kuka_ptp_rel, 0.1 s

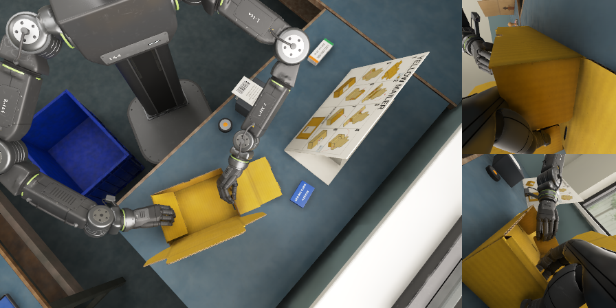R joints 65 47 -86 82 128 -37 -87, 563 -132 64, 28 26 -92, 5 96 29, 35, tips 13 17 105, 18 66 106, 3 64 106, -10 59 102, -23 61 92. L joints 74 41 -110 92 -23 -11 41, 592 88 39, 78 -4 -62, 2 100 -5, 0, tips 12 -34 104, 18 -42 105, 1 -44 104, -11 -45 103, -24 -45 92. Torso joints 727. Base. Camera 704 27 1045, -24 11 -96, 41 91 1

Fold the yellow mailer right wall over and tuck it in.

R: GRIP(32.1)
L: PTP_REL {A1 1.03, A2 -0.43, A3 -1.29, A4 -0.33, A5 1.44, A6 0.55, A7 0.52}
